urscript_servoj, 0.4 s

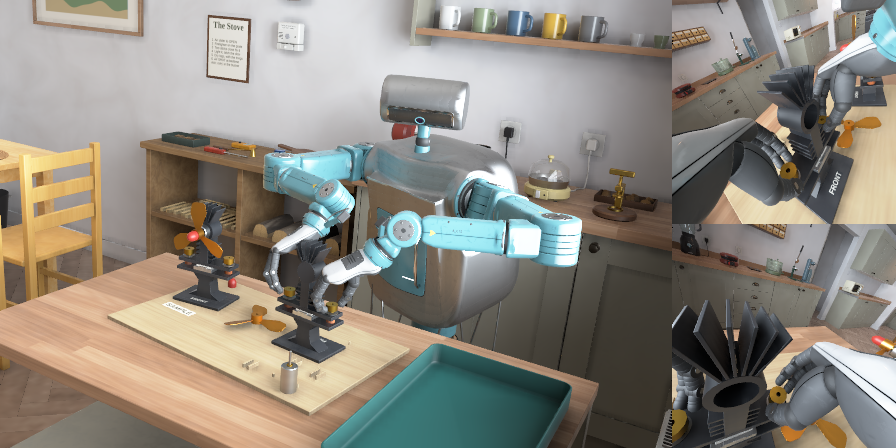R joints 103 -3 -89 88 46 -87 123, 560 129 129, 16 39 -91, 92 -39 0, 26, tips 15 26 124, 22 68 125, 4 67 125. L joints 116 71 -103 118 83 -47 47, 522 237 130, -7 -34 -94, -98 18 0, 27, tips 16 -26 124, 22 -68 126, 4 -68 125. Torso joints 200. Base. Camera 1312 1338 707, -55 -78 -29, -83 56 7
servoj([1.7929, -0.0497, -1.5531, 1.5324, 0.8070, -1.5198, 2.1481]) # right
rq_move(185) # right
set_thumb([0.015, 0.026, 0.124]) # right
set_index([0.022, 0.068, 0.125]) # right
set_middle([0.004, 0.067, 0.125]) # right
servoj([2.0245, 1.2448, -1.7919, 2.0646, 1.4542, -0.8274, 0.8154]) # left
rq_move(184) # left
set_thumb([0.016, -0.026, 0.124]) # left
set_index([0.022, -0.068, 0.126]) # left
set_middle([0.004, -0.068, 0.125]) # left
set_torso([0.200])
set_base([0.000, 0.000, 0.0000])

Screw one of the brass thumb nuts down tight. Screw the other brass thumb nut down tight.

servoj([1.7804, 0.1220, -1.5330, 1.5784, 0.9390, -1.1333, 1.6396]) # right
rq_move(179) # right
set_thumb([0.015, 0.025, 0.124]) # right
set_index([0.022, 0.069, 0.125]) # right
set_middle([0.004, 0.068, 0.125]) # right
servoj([2.0263, 1.2068, -1.7769, 2.2476, 1.0360, -1.0939, 1.5819]) # left
rq_move(178) # left
set_thumb([0.015, -0.025, 0.124]) # left
set_index([0.021, -0.068, 0.126]) # left
set_middle([0.004, -0.069, 0.125]) # left
set_torso([0.198])
set_base([0.000, 0.000, -0.0001])
